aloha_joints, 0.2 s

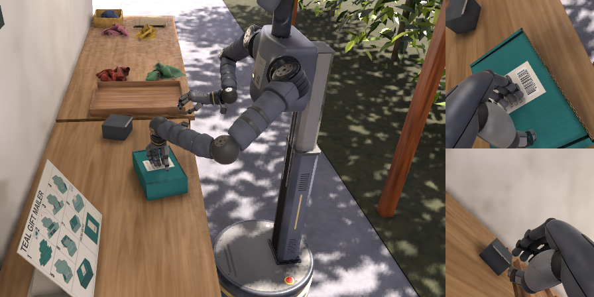R joints 19 60 -85 137 -53 -90 89, 387 -232 185, 63 -24 -74, 77 2 64, 16, tips 15 31 124, 21 63 125, 4 63 125, -13 63 121, -28 65 109. L joints 56 31 -75 87 75 -65 -24, 495 78 103, -14 21 -97, -23 94 24, 54, tips 15 -14 125, 21 -82 125, 4 -85 127, -13 -82 122, -27 -82 109. Torso joints 809. Base. Camera 563 1480 1062, -18 -83 -53, -98 18 5
[0.978, 0.538, -1.313, 1.521, 1.314, -1.139, -0.421, 0.57, 0.015, -0.014, 0.125, 0.021, -0.082, 0.125, 0.004, -0.085, 0.127, -0.013, -0.082, 0.122, -0.027, -0.082, 0.109, 0.339, 1.042, -1.475, 2.393, -0.930, -1.579, 1.559, 0.17, 0.015, 0.031, 0.124, 0.021, 0.063, 0.125, 0.004, 0.063, 0.125, -0.013, 0.063, 0.121, -0.028, 0.065, 0.109, 0.809, 0.000, 0.000, 0.000]

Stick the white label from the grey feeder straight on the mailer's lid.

[0.984, 0.528, -1.318, 1.564, 1.292, -1.156, -0.362, 0.55, 0.015, -0.014, 0.125, 0.021, -0.080, 0.125, 0.004, -0.083, 0.126, -0.013, -0.081, 0.122, -0.027, -0.082, 0.109, 0.339, 1.042, -1.476, 2.393, -0.931, -1.579, 1.559, 0.17, 0.015, 0.031, 0.124, 0.021, 0.062, 0.126, 0.004, 0.063, 0.125, -0.013, 0.063, 0.121, -0.028, 0.065, 0.109, 0.809, 0.000, 0.000, 0.000]
